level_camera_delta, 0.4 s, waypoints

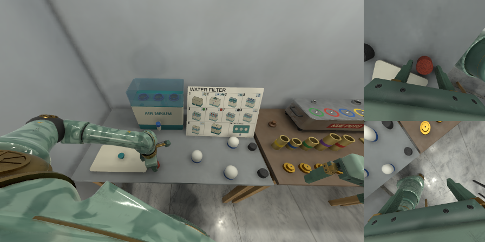R 421 368 86, 0 100 0, 91 0 -41, 110. L -139 607 255, 1 100 0, 23 0 -97, 57. Base. Head 24 48. Camera 639, 0 74 67, 100 0 0

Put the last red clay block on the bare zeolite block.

L499493502500500500473 B500500500
